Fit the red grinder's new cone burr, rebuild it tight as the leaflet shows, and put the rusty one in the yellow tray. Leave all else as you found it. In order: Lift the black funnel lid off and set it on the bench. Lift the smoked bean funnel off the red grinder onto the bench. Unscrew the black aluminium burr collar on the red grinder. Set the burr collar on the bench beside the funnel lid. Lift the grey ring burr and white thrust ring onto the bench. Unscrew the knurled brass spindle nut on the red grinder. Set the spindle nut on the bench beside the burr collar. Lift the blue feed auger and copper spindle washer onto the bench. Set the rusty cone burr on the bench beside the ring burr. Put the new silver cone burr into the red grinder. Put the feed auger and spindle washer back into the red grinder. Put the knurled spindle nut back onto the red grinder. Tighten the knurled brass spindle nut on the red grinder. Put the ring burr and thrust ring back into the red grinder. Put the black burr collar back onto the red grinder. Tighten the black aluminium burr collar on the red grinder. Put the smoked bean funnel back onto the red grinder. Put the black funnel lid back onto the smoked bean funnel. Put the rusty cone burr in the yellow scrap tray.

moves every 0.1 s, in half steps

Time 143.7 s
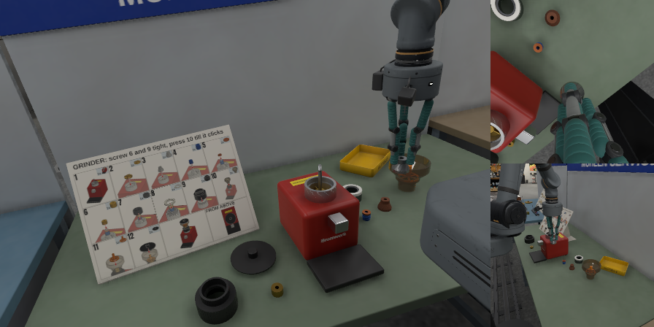C526 R576581406499600500597500524021e606464378

R419436500
R408450501
R402462501
R396472499
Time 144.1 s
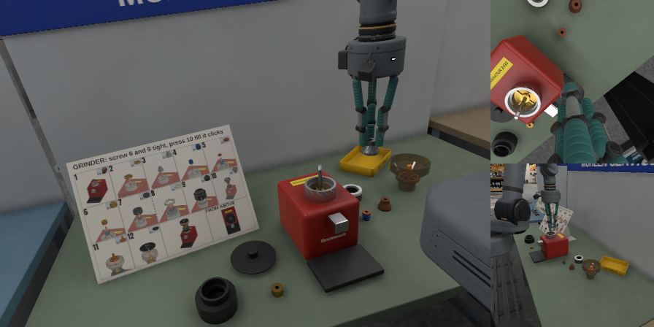C526 R559568406500600500597500524021e598463378

R396482499
R402492499
R415502498
R442522498
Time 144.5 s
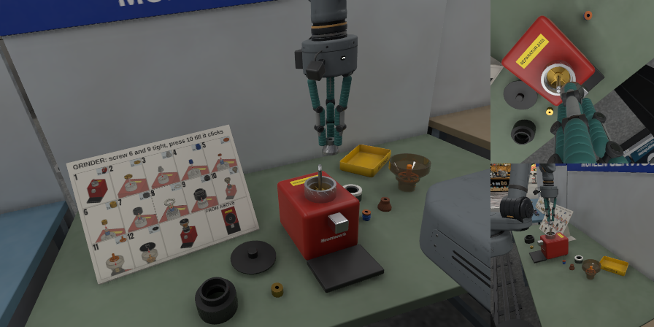C526 R535565405501600500597499524021e582466382

R471536500
R489528501
R500512500
R502504501
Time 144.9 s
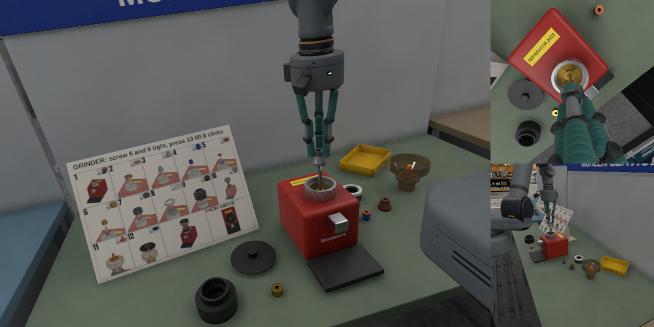C526 R531571405500600500597500524021e578468383

hold
hold
hold
hold
R501500498
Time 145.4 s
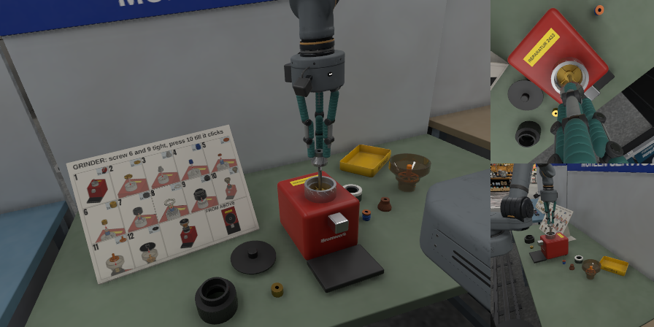C526 R531571405500600500597500524021e578468383

R501504498
R502508499
R502510501
R500510500
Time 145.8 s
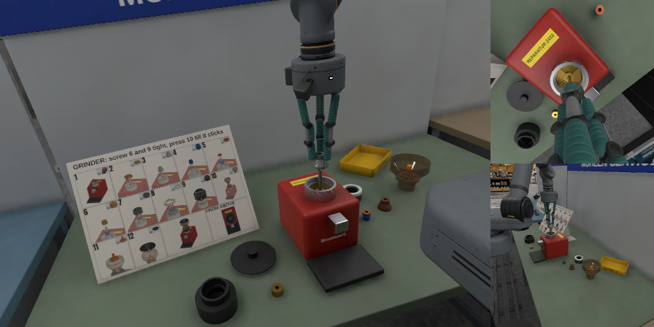C526 R531573405500600500597500524021e577469383

hold
hold
hold
R500518500
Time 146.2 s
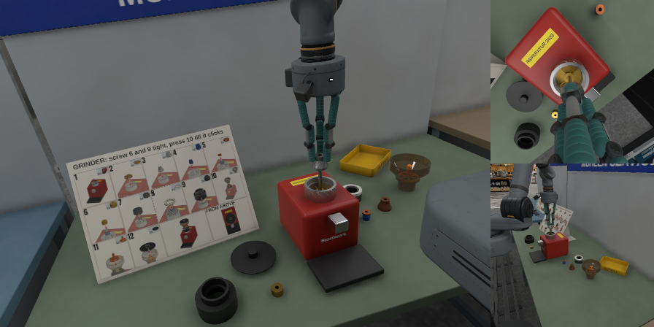C526 R531574405500600500597500524021e577469383

R500540500
R500552500
R500554500e485526510
R500546500
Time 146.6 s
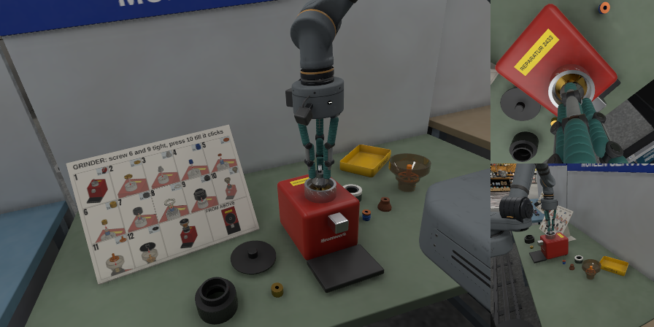C526 R531585405501600500597499524021e573473386

R501534498
R500518500
hold
hold
hold
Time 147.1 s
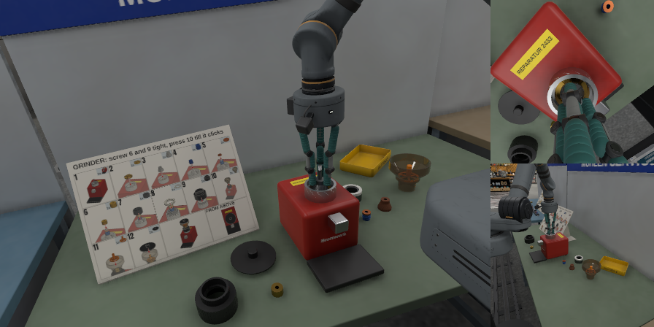C526 R531589405500600500597500524021e571475386

hold
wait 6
R500500500500500500514
hold
hold
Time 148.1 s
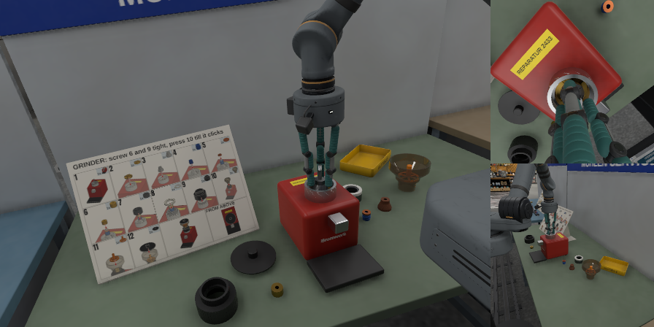C526 R531589405500600500597500524033e571475386

hold
R500496500
R500476500
R500454500
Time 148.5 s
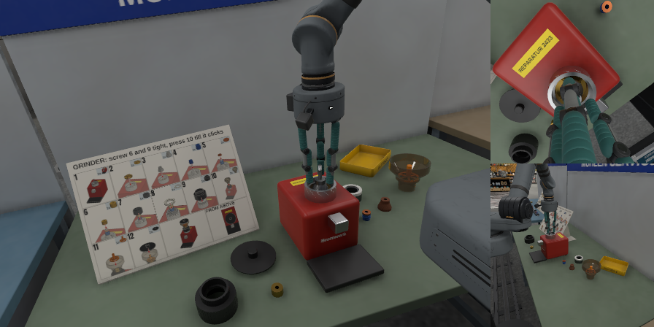C526 R531585405500600500597500524035e572474386

R500434500
R504426501
R514432508
R530446517
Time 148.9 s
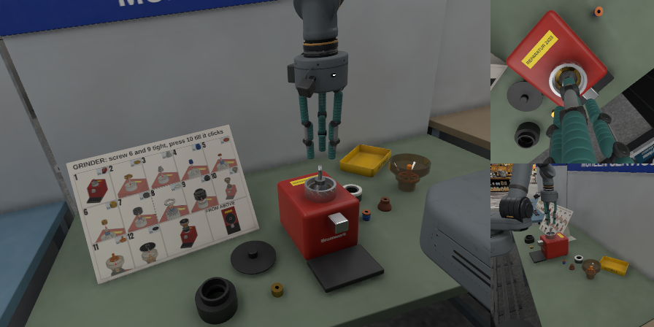C526 R533570406500600500597500524035e579469383

R556476531
R576504541
R585526543
R583540543
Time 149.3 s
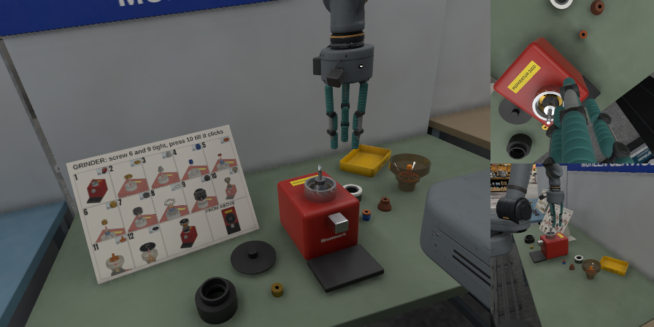C526 R549572415500600500597500524035e589467384

R574556538
R565568535
R550580527
R540590520
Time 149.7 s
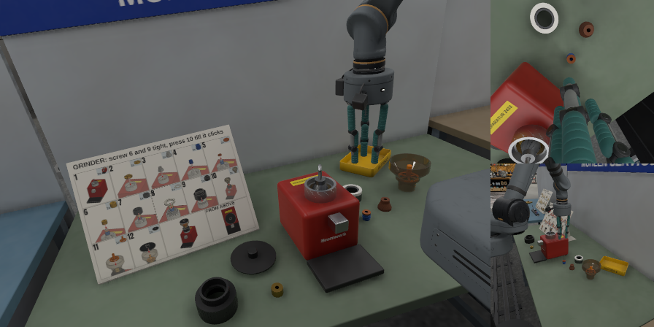C526 R561586421500600500597500524035e592471392

R527596514
R518598509e480556540
R509598505
R502590501
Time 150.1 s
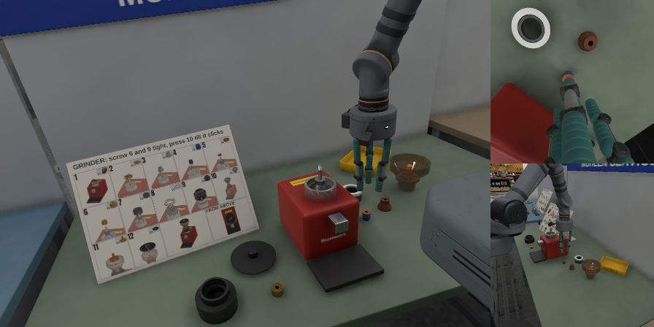C526 R566610424501600500597499524035e587483401

R498574499
R498552501
R500526500
hold
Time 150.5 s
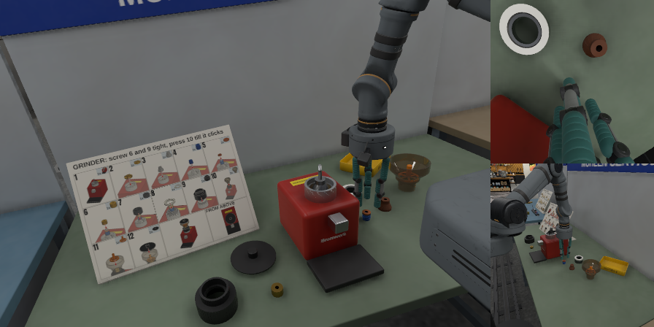C526 R566619424500600500597500524035e582491406

hold
R498526499
R496552499
R496556499
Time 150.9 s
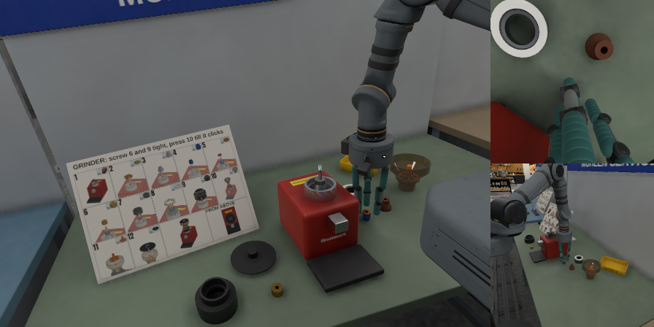C526 R565626424501600500597499524035e580496408

R498542501499500502500
R500522500
hold
R500500500
R500500500500500500475
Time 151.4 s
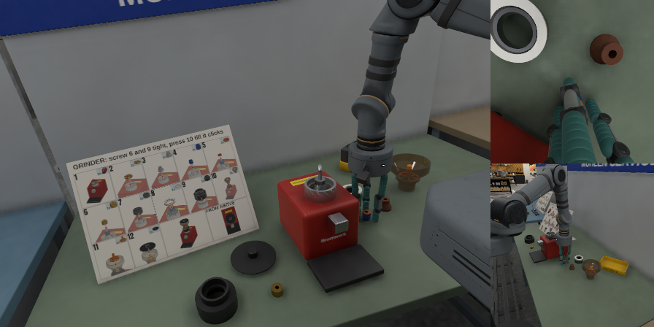C526 R565631424500600500597500524035e579501410

hold
hold
hold
hold
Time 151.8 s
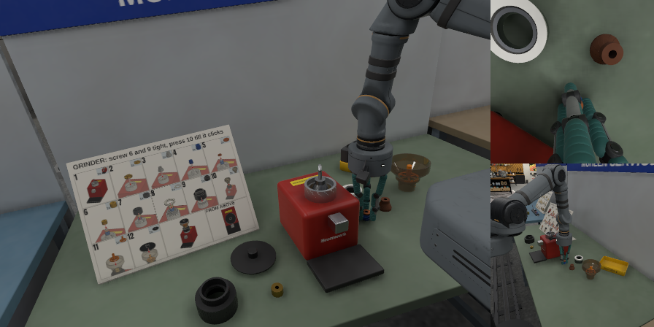C526 R565631424500600500597500524021e579501410

hold
hold
hold
hold
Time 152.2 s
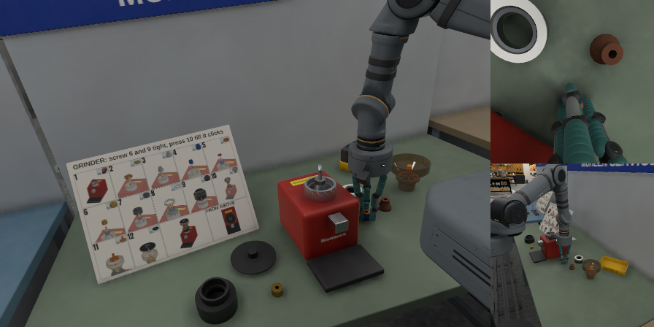C526 R565631424500600500597500524020e579501410

hold
R500474500
R500444500
R501420498
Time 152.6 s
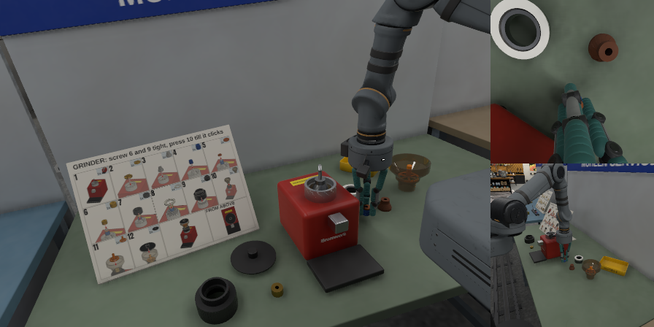C526 R565625424500600500597500524020e581496408

R501406498
R501400498
R496398499
R491396495
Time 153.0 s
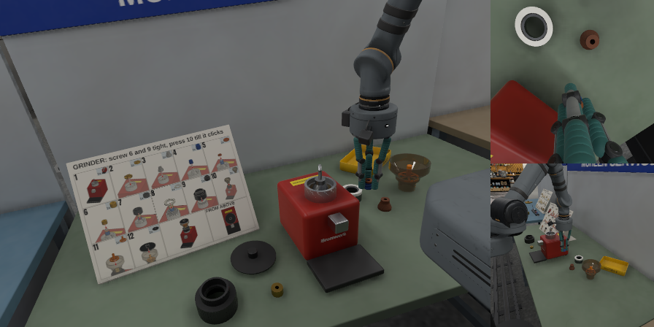C526 R565603424499600500597501524020e588480400

R484398491
R471404483
R459410478
R444420471501500498500
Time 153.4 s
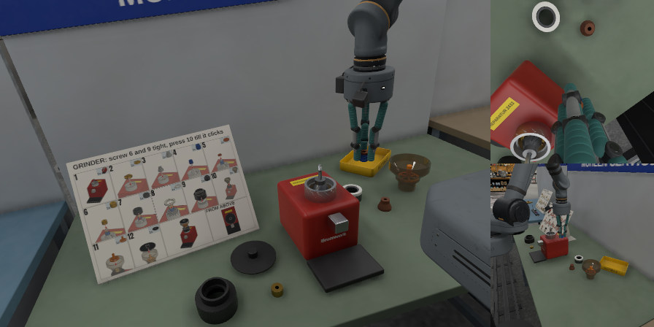C526 R559582420499600500597501524020e593469389

R431432466
R420448460
R413462456
R415480457
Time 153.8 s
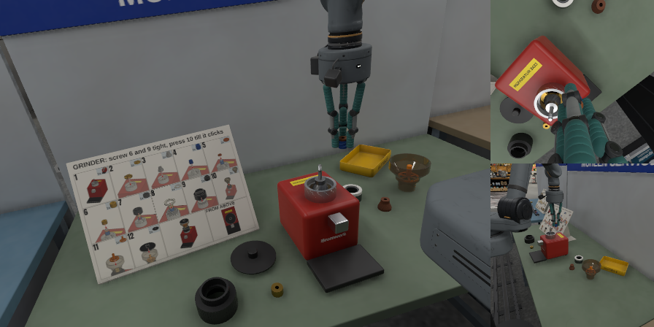C526 R543570412500600501597500524020e587466384

R424496459
R448520472e463518500
R473536486
R491530495
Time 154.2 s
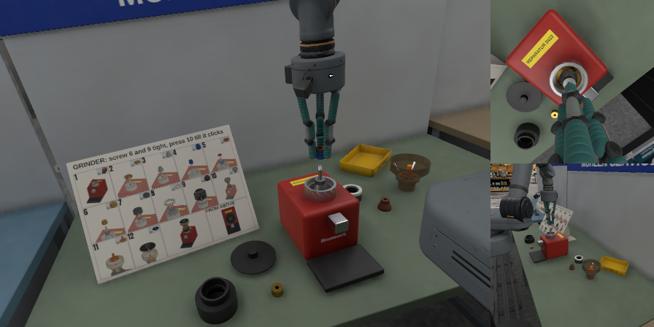C526 R531573405501600500597499524020e577469383

R499514498
R501504498
hold
hold
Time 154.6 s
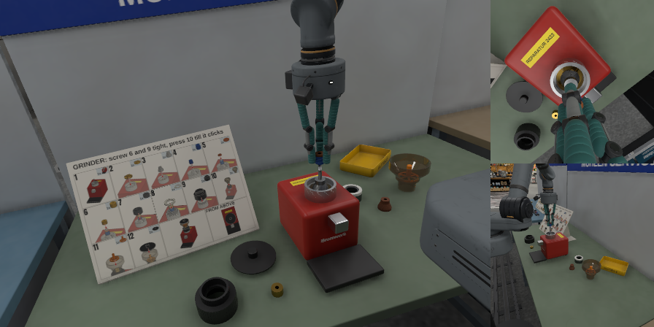C526 R531575405500600500597500524020e577470384

R500504500
R500508500
R500510500
R500510500
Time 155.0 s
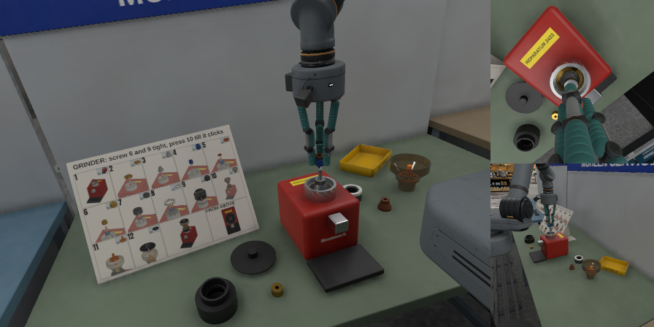C526 R531576405500600500597500524020e576470384

R500510500
hold
hold
R500516500
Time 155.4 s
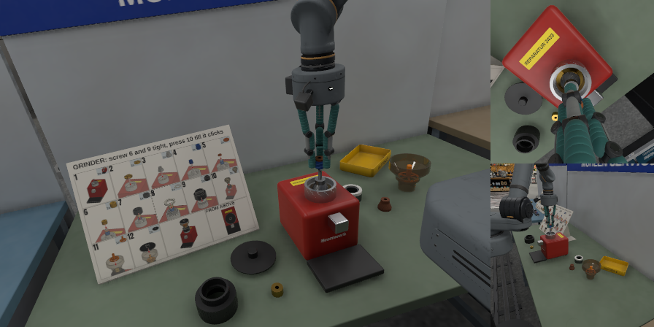C526 R531578405500600500597500524020e576471384

R500534500
R500538500
R500530500
R500516500
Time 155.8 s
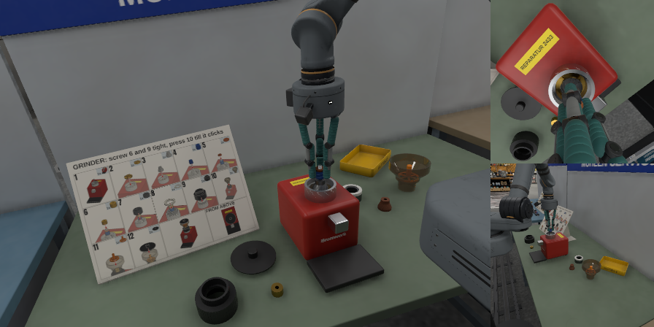C526 R531585405500600500597500524020e573473386

hold
hold
R500502500500500500514
hold
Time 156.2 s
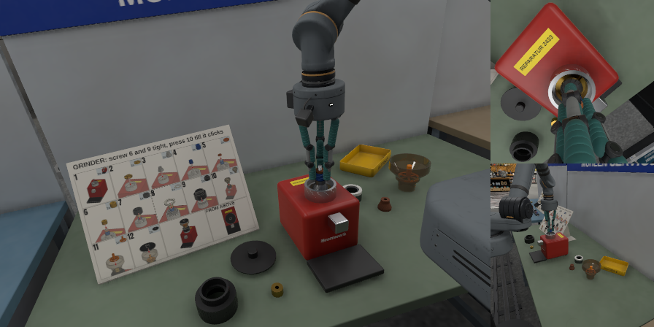C526 R531585405500600500597500524021e573474386

hold
hold
hold
hold
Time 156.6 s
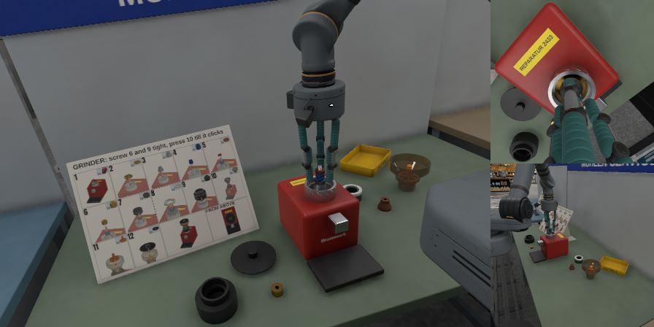C526 R531585405500600500597500524034e573474386

R498476499
R500434500
R494416492500500500503
R483426479
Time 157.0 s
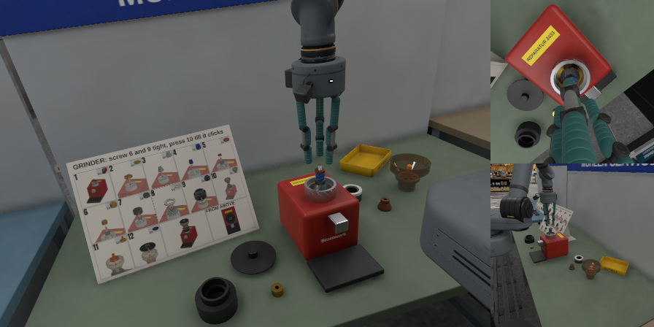C526 R531574404499600500597501524034e577469383

R464456460
R443490438
R431516422
R430528417
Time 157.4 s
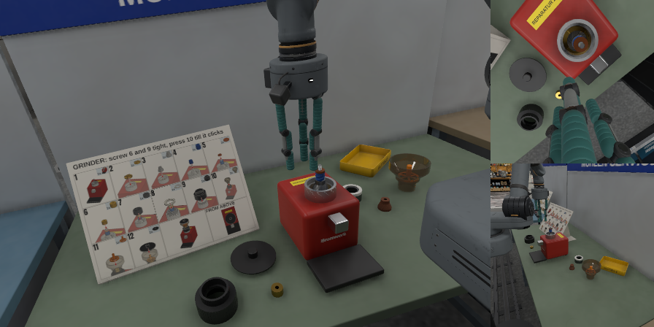C526 R520570392500600500597500524037e571469378

R433540422
R438556428
R445570436
R453584447
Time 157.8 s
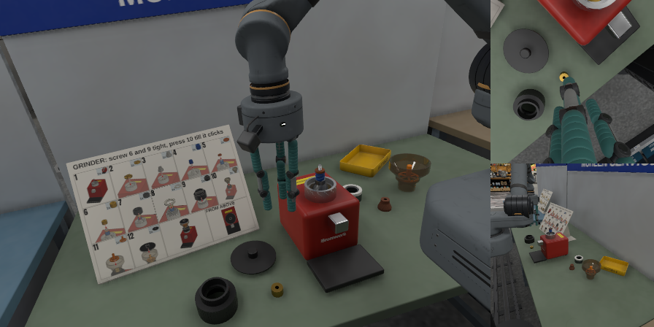C526 R505584374501600500597499524037e555475372

R464596458
R475604470
R486606483
R494608492
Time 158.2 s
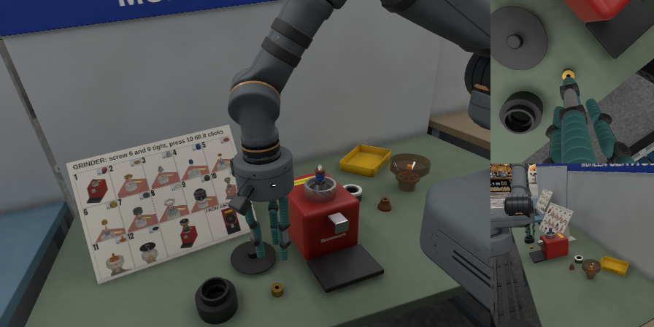C526 R501607368501600500597499524037e541487369

R498596499
R499576502
R499550502
hold
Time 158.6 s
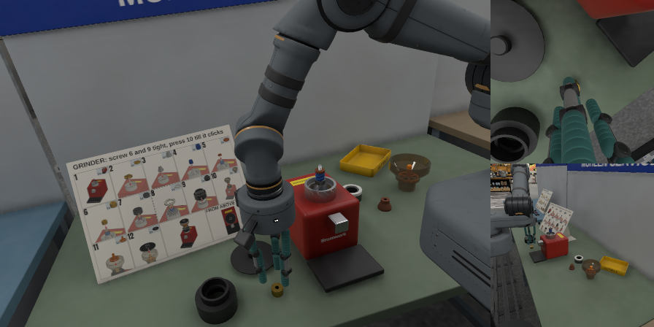C526 R500621368501600500597499524037e534499369

R502504501
hold
hold
R500524500
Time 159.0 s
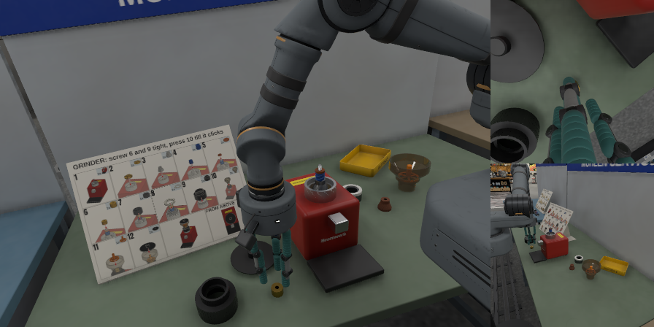C526 R500622368500600500597500524037e535499369

R500546500
R500550500
R500538500
R500520500
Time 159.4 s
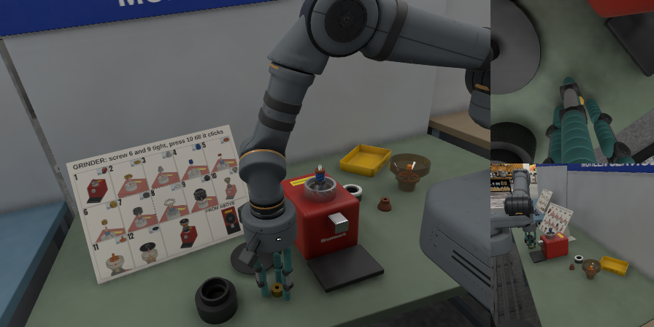C526 R501631368500600500597499524037e531506369

R502506501
hold
R500500500500500500476
hold
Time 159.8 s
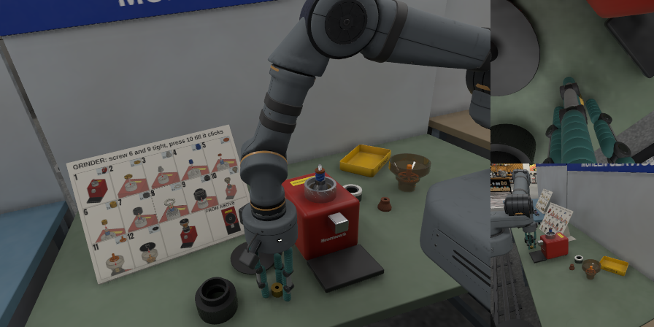C526 R501631368500600500597500524036e531507369

hold
hold
hold
hold
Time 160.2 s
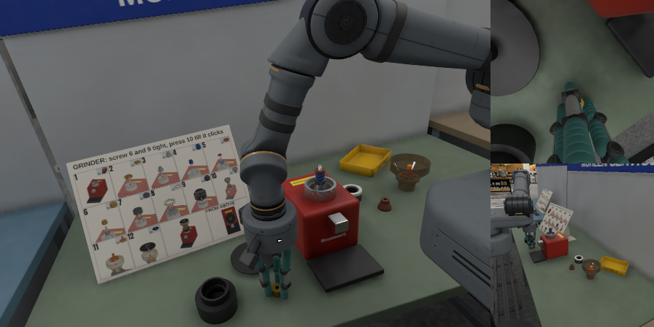C526 R501631368500600500597500524023e531507369

hold
hold
hold
hold
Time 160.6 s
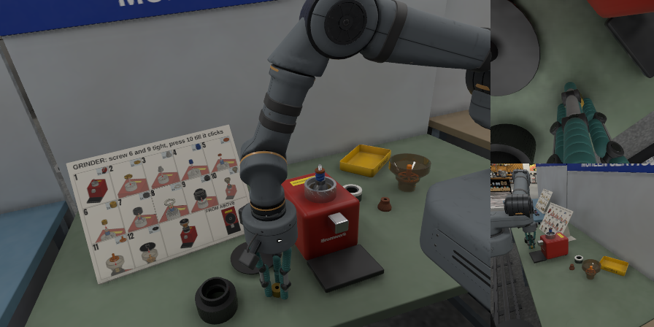C526 R501631368500600500597500524022e531507369

R500470500
R500440500
R502418501500496500500e539444501
R502406501500486500500e545440503
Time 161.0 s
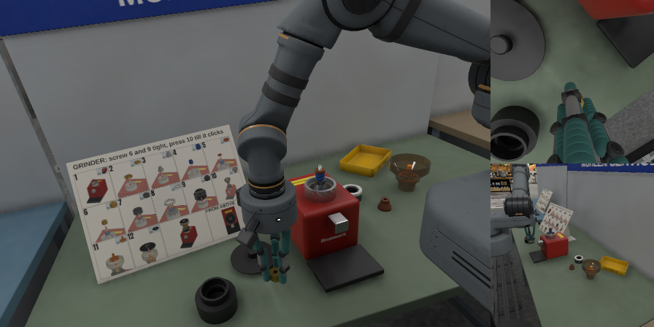C526 R501618368499600500597501526022e536498369

R502408501501446498500e537440502
R501414502501406498500
R504420507501388498500
R509420511501384496500
